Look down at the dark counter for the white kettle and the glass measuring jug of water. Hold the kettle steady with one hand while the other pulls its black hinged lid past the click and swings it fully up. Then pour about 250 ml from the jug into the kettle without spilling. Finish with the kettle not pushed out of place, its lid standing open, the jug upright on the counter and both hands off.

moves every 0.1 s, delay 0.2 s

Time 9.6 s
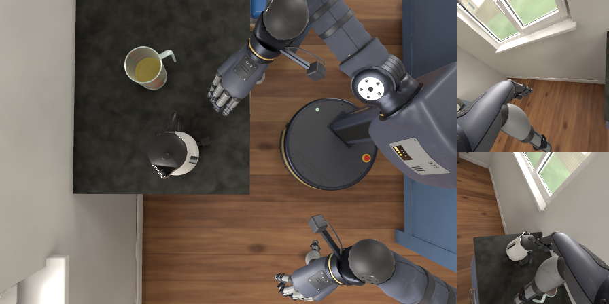C589 R505682287500600500430500428096t515488623i521606624m504606625r487607622l472604602e535690361 L539690191500600500570500572096t515512623i521394624m504394625r487393622l472396602e628654172

hold
R500502500 L500502500
R500507500e500507500 L500507500e500507500
R500513500e501513501 L500514500e500514500
R500519500e500520500 L500520500e500520500
R500525500e497527498 L500524500e500523499
R500527500e496529498 L500526499e500524498
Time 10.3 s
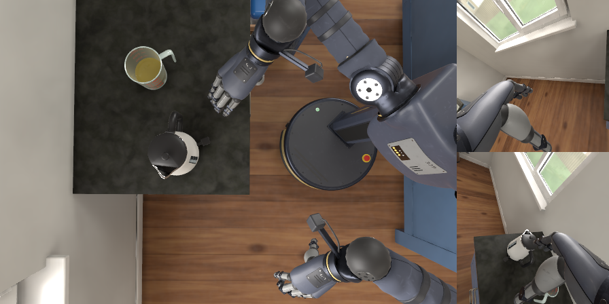C589 R505686287500600500430500428096t515488623i521606624m504606625r487607622l472604602e535693360 L539694191500600500570500572096t515512623i521394624m504394625r487393622l472396602e628657172

R500523500e498524499 L500523499e500522499
R501520500e500520500 L501521500e500520500
R501520500e500520500 L501520500e500520500
R501520500e500520500 L501519500e500520500
R500520500e500520500 L500519500e500520500
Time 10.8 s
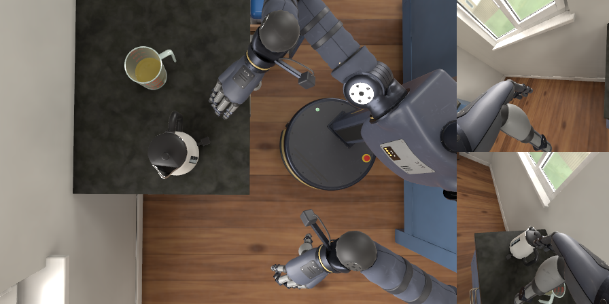C589 R505699287500600500430500428096t515488623i521606624m504606625r487607622l472604602e533707360 L539707191500600500570500572096t515512623i521394624m504394625r487393622l472396602e628669171

R500519500e501519500 L500519500e500520500
R500519500e501519500 L500520500e500520500
R501519500e501518501 L501519500e500520501
R501520500e501520500 L501520500e500520501
R500519500e502517501 L500519500e500520501
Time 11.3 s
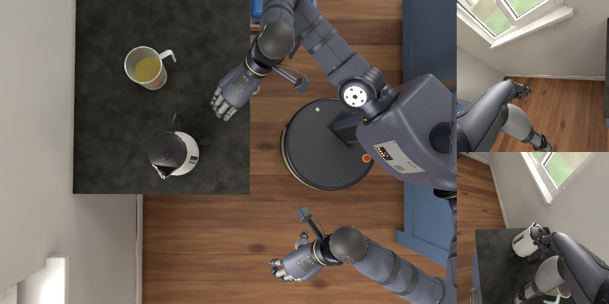C589 R505710288500600500430500428096t515488623i521606624m504606625r487607622l472604602e533718360 L539718191500600500570500572096t515512623i521394624m504394625r487393622l472396602e628680171

R500514500e506510503 L500514500e500518502
R500507500 L500507500
hold
hold
hold
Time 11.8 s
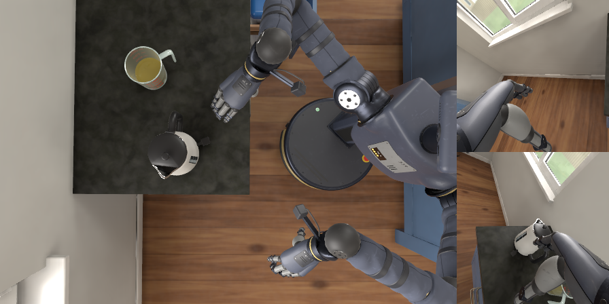C589 R505717288500600500430500428096t515488623i521606624m504606625r487607622l472604602e535724361 L539725191500600500570500572096t515512623i521394624m504394625r487393622l472396602e628690172

hold
hold
Rm500497500
Ri498500500m500480498r500487501l500497502
Ri496500500m501453483r500460494l502476507
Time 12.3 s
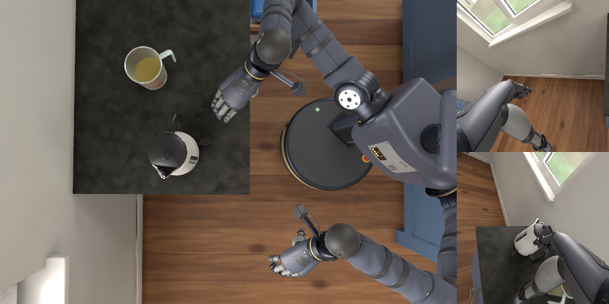C589 R505717287500600500430500428096t515488623i521606624m504606625r487607622l472604602e535725361 L539725191500600500570500572096t515512623i521394624m504394625r487393622l472396602e628689172

Ri495500500m502444459r502439468l506444494
Rm502460454r503448451l507439465
Ri498500500m501484467r502475452l504461454
Rm501497486r501495473l502490464
Rl500500488
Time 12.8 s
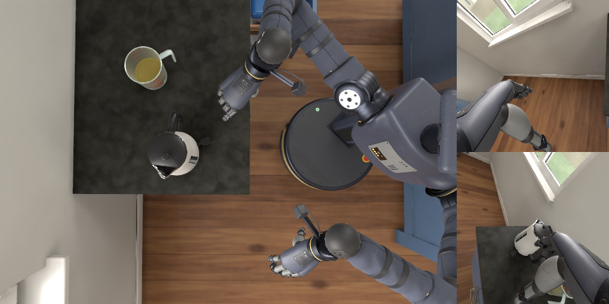C589 R505717288500600500430500428072t515488623i516604624m506545583r490541584l478541585e535725361 L539725191500600500570500572096t515512623i521394624m504394625r487393622l472396602e628689172

Rl501500498 Lt507499501i500502501m500495500r500496499l499498499
Rl501500498 Lt515493501i501500500m500487497r498488495l497497498
Rl500501497 Lt516483502i501512503m500487496r497488495l496497498
Rl500501497 Lt514472503i501512503m501487496r497488495l496497498
Lt509474502i500512503m501488495r498488494
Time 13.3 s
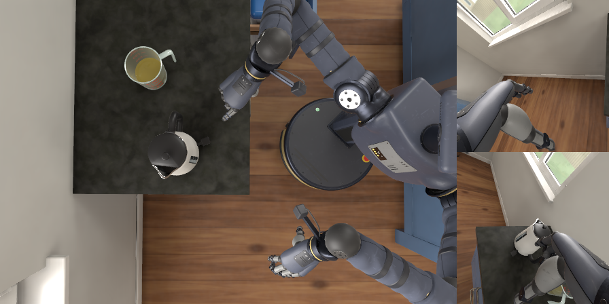C589 R505717288500600500430500428072t515488623i516605624m506544575r490540566l479538562e535725361 L539725191500600500570500572096t525508624i522396625m504385624r486386619l470394602e628689172

Lt507474499i499509501m500488494r499489493
Lt507477497i499505501m500488494r499489492l499496497
Li500502500m500488493r499489492
Lt504490498i500502500m500490494r499490491l499496497
Lt503496498i500500499m500492494r499491491
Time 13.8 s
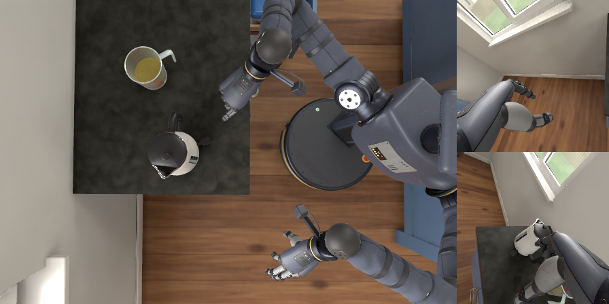C589 R505717288500600500430500428072t515488623i516605624m506544575r490540566l478539560e535725361 L539725191500600500570500572066t540469625i521411628m504366616r483368609l467393601e628689172

Lt503498499i500502500m500494496r499493493
Lt503500499i500503500m500496497r500496496l499497497
Lt503500499i500505500m500497498r500498498
Lt504500499i500503500m500497498l499497497
R498500498500501500500 L498501502500502501500t503498498i500503499
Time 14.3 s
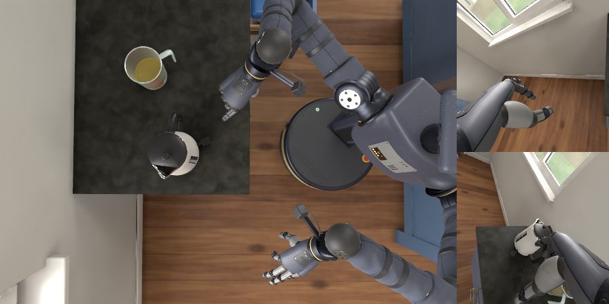C589 R505717288500600500430500428072t515488623i516605624m506544575r490540566l478539560e535725361 L539725191500600500570500572063t545463622i521415628m504355608r482356598l467391599e628689172

R495501496500503500500 L494504505500504502500t505498498i500503499m500497498
R490502493500505500500 L489508510499507504500t509498496m500497498l498496497
R485503490500507500500 L483512515498510507500t513497494i500504499
R479504487500510500500 L478515518498513509500t514497493i500505499m500497498l499496497
R475504484500512500500 L475518520498515510500t514497492m500497497l499496497
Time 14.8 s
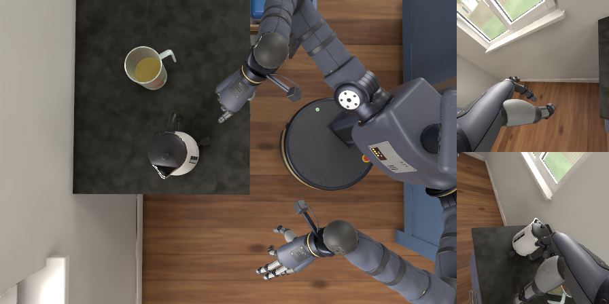C589 R502718285500600500426500432072t515488623i516605624m506544575r490540566l478539560e536722361 L535727194496600499575504566061t554461619i521420627m504350605r482355597l466389598e627691171

R473504481500513501500 L474519521498515510500t513497492i500504499l499496497e490514498
R472505481499514501500 L474519521498516510500t513496491l499496497e490514499
R471505481499515501500 L474519521498516510500t512496491l499497497e489516499
R470505481499515500500 L474518522499516510500t511495490l499497497
R470505481499514500500 L474519522499516511500t510495489l499497497
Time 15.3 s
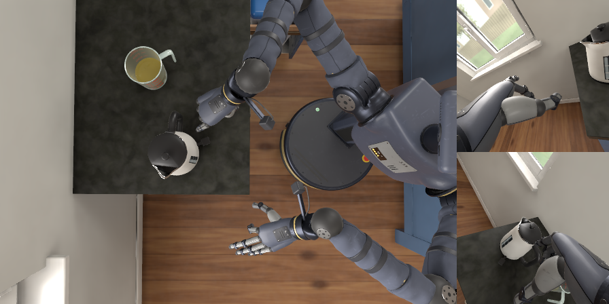C589 R488721276500600501413501451072t515488623i516605624m506544575r490540566l478539560e539706357 L521737205478597498588521542054t576456606i521426625m504347602r482355597l464383593e622698170

R471505481499514501500 L474519520498515511500t509495489l499497497
R471505481500514501500 L474520520498515510500t509495488l499497497
R471505481500515501500 L474519521498516510500t507495489l498497496e486523503
R471505481500515501500 L474519520498516511500t506495490l499497496e485530502
R471505481499514501500 L473519520498516511500t504495492l499497496e484538503
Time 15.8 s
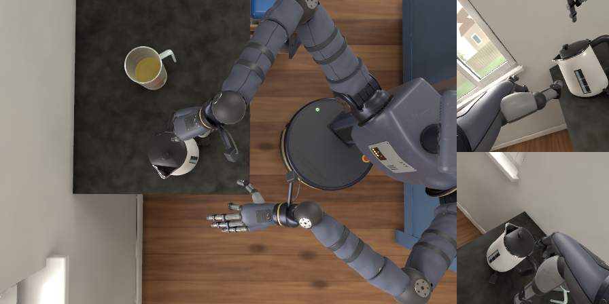C589 R472723266501600501403501475072t515488623i516605624m506544575r490540566l478539560e537691342 L506747216461592504591538514046t591448589i521426625m504347602r482355597l463380589e614709170

R471505482499514500500 L473519520499515510500t503496493e483543506
R472505482500514500500e487496462 L473519520499515510500t502496494e484541509
R476504484500512501500e485502468 L475518519498515510500t502497495l499497496
R480504487500510501500e486507475 L477516517498513510500t501498496
R485503491500507501500e489508481 L482512513499510508500t501499496l499497496
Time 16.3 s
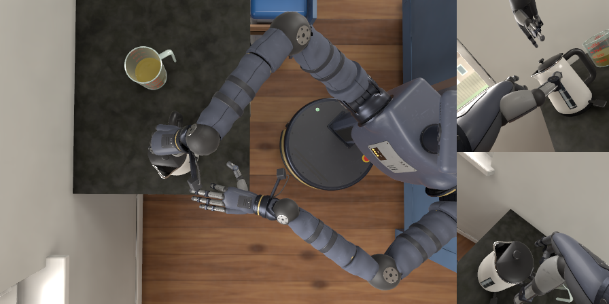C589 R457726256501600500400501502072t515488623i516605624m506544575r490540566l478539560e532684322 L491757228447584514583554487039t597441577i521426625m504347602r482355597l462378587e605728174

R490502494499505501500e492507487 L488508509499507505500t501499497e492507511
R495500497e496503493 L494503504500504503500t500499498l499497496
R499499498500501500500e498501497 L498501502t500498498
Ll499497496
hold
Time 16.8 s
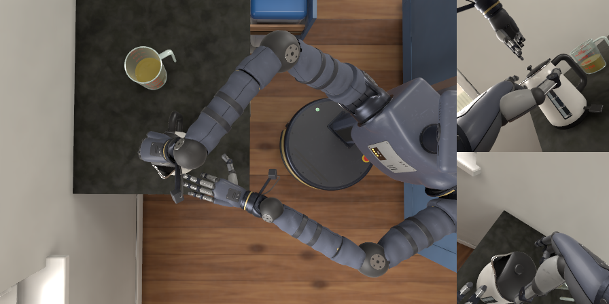C589 R451728252500600500401500512072t515488623i516605624m506544575r490540566l478539560e526688312 L483761233442578521574562474037t599439572i521426625m504347602r482355597l462376585e600733180

Rt500502500i500499500 Lt501501499
R500506500t500510501i500491501 L496501501t502502499
R500515500t500513501i500489501 L490501503e493501512
R500522500t500515501i500484501 L484502505e491499519
R499524500t500513500i500486500 L482503506t501501499e489498523
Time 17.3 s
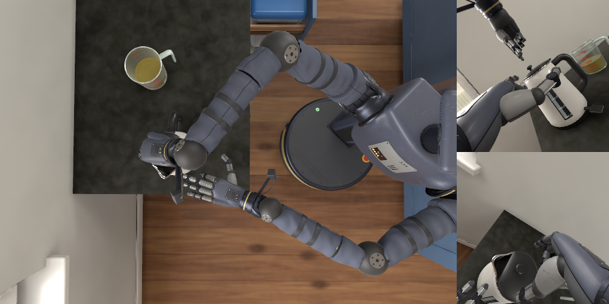C589 R451729251500600500401500512063t515494624i516600625m506544575r490540566l478539560e526688312 L482762234441578521574562474037t600439570i521426625m504347602r482355597l461374581e600733181

R500521499t500513500i500487500 L484502505e490501521
R501516499t500514500i500487500 L488504503t501501500
R501510499t500513500i500487500 L493507502t501500500
R500505499t500510500i500488500 L497509501t501500500
Rt500509500i500489500 L499507500t502501500e499510501
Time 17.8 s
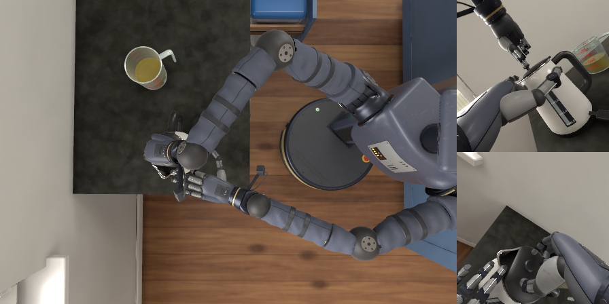C589 R451740251500600500401500512031t515515624i516578625m506544575r490540566l478539560e524691314 L474764236442578521574562474039t601440569i521426625m504347602r482355597l461374581e595734191

Rt500508500i500489500 L500506500t502502499e499509500
R501500500t500509500i500489500 L500504499t503503499m500502502e499506500
Rt500510500i500495500 Lt503504499m500503504e499504501
Rt500507500i500495500 L500502500
Rt500505498i501493498m500500499r500500499 Lt503504499m499503504
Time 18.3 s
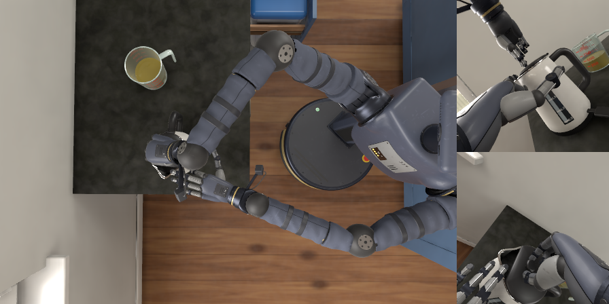C589 R451741251500600500401500512010t515528625i516561626m506544575r490540566l478539560e524691314 L474767236441578521574563474042t605443568i521426625m505344599r482355597l461374581e594738192

Rt501512495i502485494m500500497r500500497l501500497 Lt503505499m499504505
Rt502519493i504478491 Lt503504499m499506507
Ri503481492m500500497r500500497 Lt503504499m499507508
Rt502520494i503482493m500500497r500500497l501500497
R500499500500499500500m500500497 Lt502502499m499507508
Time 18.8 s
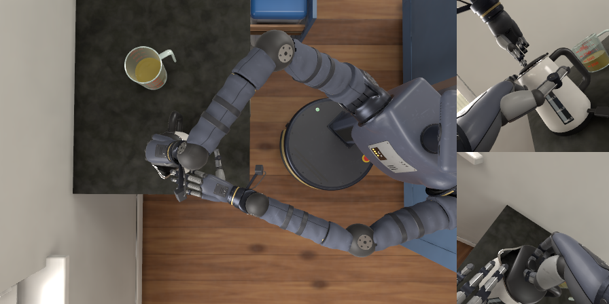C589 R451741251500600500401500512006t515530624i516558624m507544572r490540564l479539557e524691314 L474767236441578521573563474049t609449567i521426625m504344599r482355597l461374581e594739192

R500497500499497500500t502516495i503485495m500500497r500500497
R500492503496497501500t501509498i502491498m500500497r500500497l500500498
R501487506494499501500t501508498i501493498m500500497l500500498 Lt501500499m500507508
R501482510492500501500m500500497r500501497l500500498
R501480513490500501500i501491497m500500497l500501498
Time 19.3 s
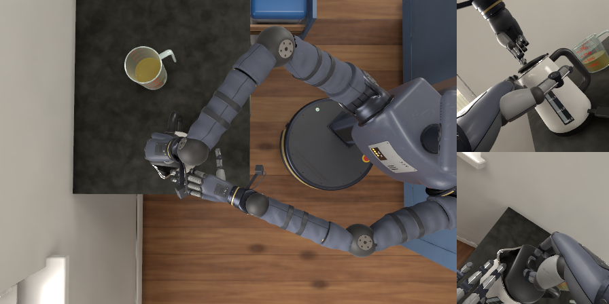C589 R451739252500600496400500509007t516530624i517559625m507544568r490540559l479539554e524692316 L474767236440578521573563474051t611451566i521426625m504345600r482355597l461374581e594739192

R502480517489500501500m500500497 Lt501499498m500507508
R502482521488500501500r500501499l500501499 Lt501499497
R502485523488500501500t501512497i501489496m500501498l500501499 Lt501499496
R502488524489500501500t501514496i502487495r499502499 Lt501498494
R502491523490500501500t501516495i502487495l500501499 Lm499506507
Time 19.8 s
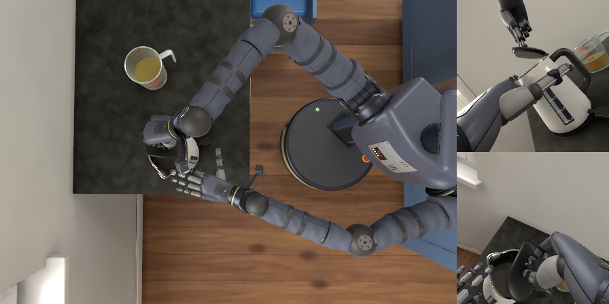C589 R452729260498597476400500509007t515529624i516558625m507544564r490541557l479540552e527695331 L474766236440577521573563474049t613450563i521426625m505345600r482355597l461374581e594739192

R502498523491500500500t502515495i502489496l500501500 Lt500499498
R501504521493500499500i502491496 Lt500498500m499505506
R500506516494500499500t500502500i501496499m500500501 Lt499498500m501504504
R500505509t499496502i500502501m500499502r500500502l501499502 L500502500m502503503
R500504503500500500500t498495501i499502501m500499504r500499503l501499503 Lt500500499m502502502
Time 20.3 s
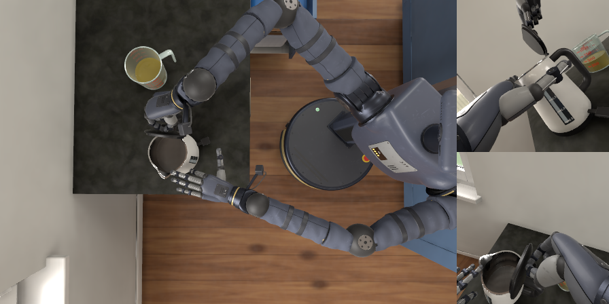C589 R453724271496591460400500509000t517540621i518551622m507545563r490542556l478542551e529706346 L474767236440577521573563474047t614448558i521426625m503345600r482355597l461374581e594739192

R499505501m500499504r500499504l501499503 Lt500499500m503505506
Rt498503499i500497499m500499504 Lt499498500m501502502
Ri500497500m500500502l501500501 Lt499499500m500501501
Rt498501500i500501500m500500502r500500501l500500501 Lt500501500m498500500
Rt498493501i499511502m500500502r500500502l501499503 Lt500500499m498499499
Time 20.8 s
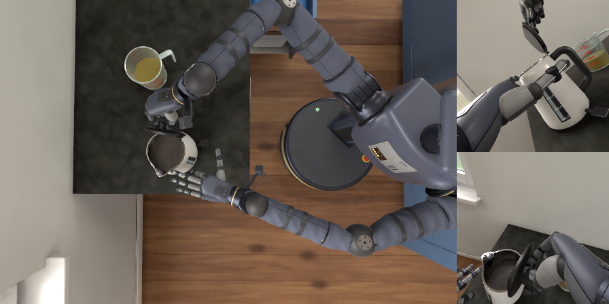C589 R453725272496590458400499509000t518535623i517553624m507544568r490541560l479541554e529710349 L474767236441578521574563475043t612445558i521426625m505348603r482355597l461374581e594739192

Rt497485501i498520501m499500505r500501503 Lm497498498
Rt497484501i498521502m499500505r500501503l500499503 Lm500499499
Rt498486500i499515500m500499503r500500502l500499502 Lm501499499
Rt499494500i499506500m500500502l500500502 Lt500500499m505498498
Rt500499500i500501500r500499501 Lt501500499m507498497
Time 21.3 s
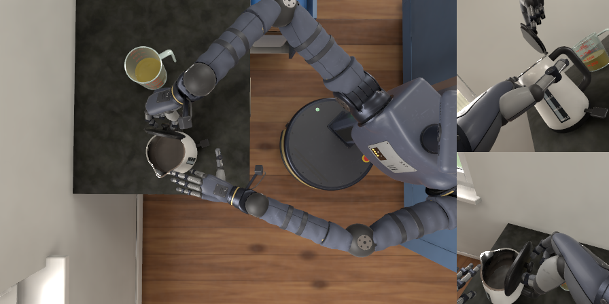C589 R453726273496591458400500509022t515521624i515572625m506544573r490542564l479539558e529710349 L474767236441578521574562475043t612445557i521426625m502347603r482355597l461374581e594739192

Rr500499501l500500501 Lm507497496
Lt501500499m505498496
Rr500499501 Lt501501499m502499499
Lt501502501m497502502
Lt500502502m493505506
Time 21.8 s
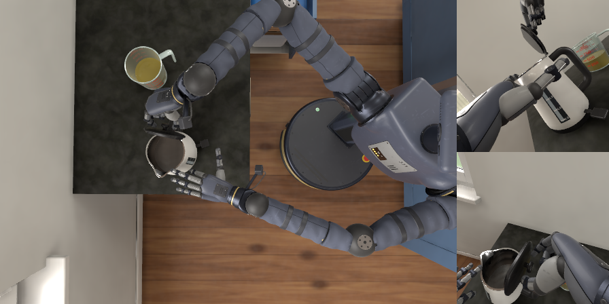C589 R453726273496591458400500509027t515518624i515576625m506543574r490541565l478539559e529710349 L474767236441578521574562475045t613445556i521426625m509344598r482355597l461374581e594739192

Lm493506507
Lt500501501m493504505
Lt500500501m499500501
Lm503498498
R501500499 Lt499500500m505497497
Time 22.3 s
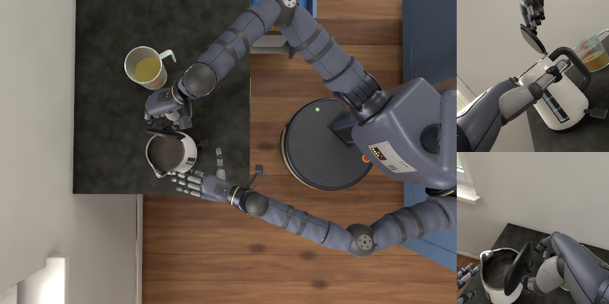C589 R453726273496591458400500509027t515518624i515575625m506544574r490540566l478539560e529710349 L474767236441578521574562474045t614447558i521426625m500349604r482355597l461374581e594739192

Lt500501499m504497496
Lm504497496
Lt500499500m503497496
R500498502t500498500i500502500 L502500500t499498500m501499499
R501494506 L508500497m499501501
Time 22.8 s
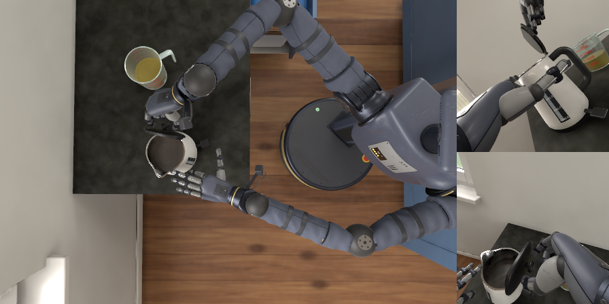C589 R453726272496591458400500509027t515518624i515575626m506544574r490540566l478539560e529710349 L474767236441578521574562474047t614448557i521426625m506345600r482355597l461374581e594739192

R502490513499500500500t500498500 L516500494t500500501m498502502
R503487523498500500500 L526499489t500499500m498502502
R501490534497502501500 L533497484500499500500
R496502543493504502500 L537493478500498500500t500501500
R491514548490505503500 L539490474500497500500
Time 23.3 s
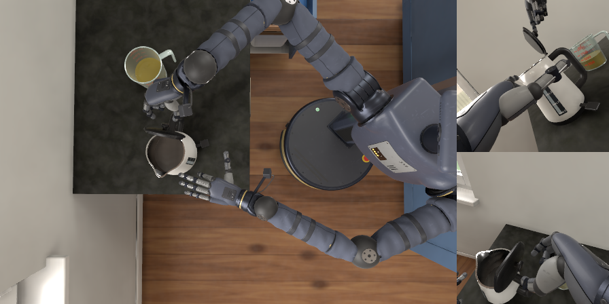C589 R453721280496590456400500510029t515516624i515577625m506544574r490540566l478539560e530713351 L482767233441578521574562475045t613446558i521426625m505346601r482355597l461374581e598741183

R489521550489505504500 L540489472500497499500
R488522549489505504500e492580487 L540488471500497499500t500499500
R489523548489506503500e498564485 L541487469500497499500
R490523550490506503500e503550487 L542487468500496499500
R490522551490506504500e505540489 L542487469500496499500t500501500
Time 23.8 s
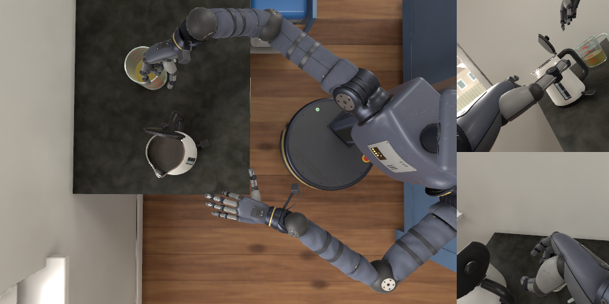C589 R447729305486579440402497519029t515516624i515577625m506544574r490540566l478539560e527749353 L503761218440578517575563479045t613447558i521426625m505347602r482355597l461374581e615749163

R489523552489506504500 L541487471500497499500
R488525551489506504500 L541488471500497499500
R487526549489507504500 L541487470499497500500
R487527546488507504500 L541487469499497499500t500499500
R486529543488507504500 L540487470500497499500
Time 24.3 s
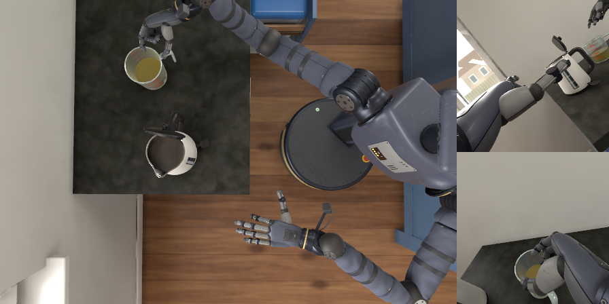C589 R441741331474564427405495530030t515516624i515577625m506544574r490540566l478539560e529770347 L525754202439578513577563485046t613447558i521426625m505347602r482355597l461374581e636748148

R483534539488507504500 L537489473500497499500
R481538534488507504500 L532491477500497499500t500501500
R479542526487507504500 L523493483500498499500
R478543518488507504500 L514496489
R478542509489507504500 Lt500499500
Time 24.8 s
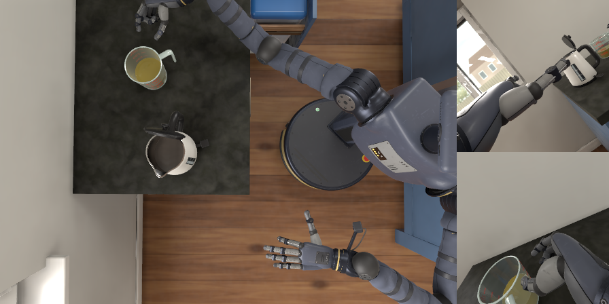C589 R431757351462543418409497541030t515516624i515577625m506544574r490540566l478539560e531777343 L544748188438578508577562490045t613446558i521426625m505347602r482355597l461374581e659744141

R480538502491506503500 L501500499
R485529499494504502500
R491518499496503501500 Lt500501500
R497508500
hold
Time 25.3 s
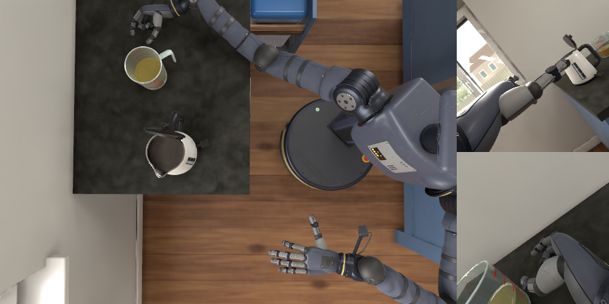C589 R421776354453527416413500549030t515516624i515577625m506544574r490540566l478539560e529780337 L547747186439579508578562490045t613446558i521426625m505347602r482355597l461374581e664743140

hold
Lt500499500
hold
hold
R500499501 Lt500501500
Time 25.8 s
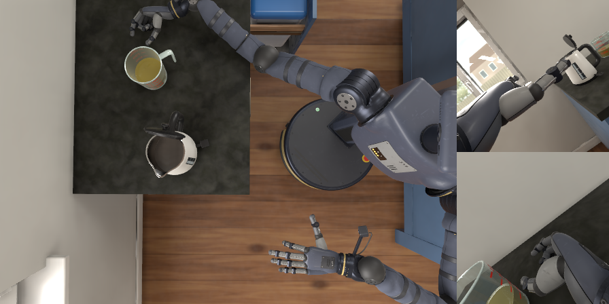C589 R421777354452526416413501550030t515516624i515577625m506544574r490540566l478539560e529781337 L547747186439579508578562490046t613447558i521426625m505347602r482355597l461374581e664743140

hold
Lt500501500
Lt500499500
hold
Lt499499500
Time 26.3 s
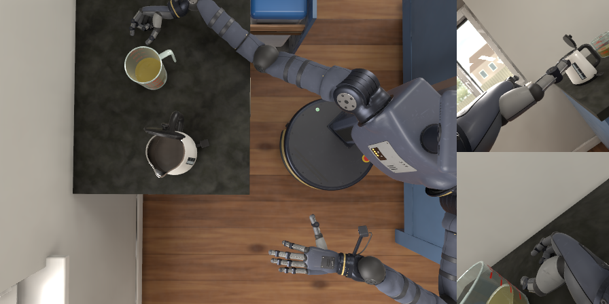C589 R421777354452526416413501550030t515516624i515577625m506544574r490540566l478539560e529780337 L547747186439579508578562490046t613447558i521426625m505347602r482355597l461374581e664743140

Rt500497501i500505500m500500502 Lt500501500
Rt500482501i501521497m499507517r500500506l500500502 Lt500501500
Rt499466495i503537491m498534537r498513533l500502521 Lt500499500
Rt500457486i505543484m498564536r497554548l496528543
Rt501467484i505529487m499576517r495584532l491569534
